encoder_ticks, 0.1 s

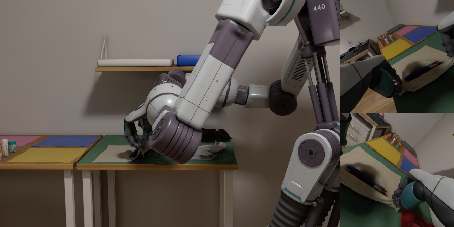R joints 45 20 -43 93 24 -67 7, 728 -15 827, 8 -10 -99, 82 57 1, 0, tips 20 50 153, 32 63 155, 6 57 153. L joints 25 30 -35 118 -3 -92 76, 586 170 827, 8 -10 -99, -82 -57 -1, 0, tips 21 -46 154, 31 -63 155, 6 -61 154. Torso joints 540. Base. Camera -784 1398 1202, 69 -71 -14, -72 -70 -1
2558,2277,1561,3108,2324,1287,2122,0,20,50,153,32,63,155,6,57,153,2332,2390,1649,3390,2017,1005,2911,0,21,-46,154,31,-63,155,6,-61,154,540,0,0,2048

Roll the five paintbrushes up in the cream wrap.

2568,2270,1558,3100,2320,1279,2122,0,23,69,146,29,49,149,6,55,151,2334,2393,1659,3389,2030,1009,2907,0,24,-68,146,29,-49,149,6,-58,152,540,0,0,2048
